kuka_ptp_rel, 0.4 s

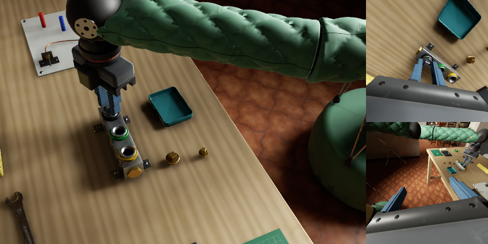R joints 25 34 -6 126 -82 81 -47, 627 -168 260, 10 92 -38, 97 0 26, 110. L joints 76 23 -69 51 -110 93 -120, 1048 242 72, 0 0 -100, -57 82 0, 23. Torso joints 654. Camera 1066 825 693, -18 -62 -76, -97 25 2

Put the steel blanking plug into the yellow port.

L: PTP_REL {A1 -0.17, A2 -0.14, A3 0.48, A4 -0.10, A5 -0.47, A6 0.21, A7 -7.23}
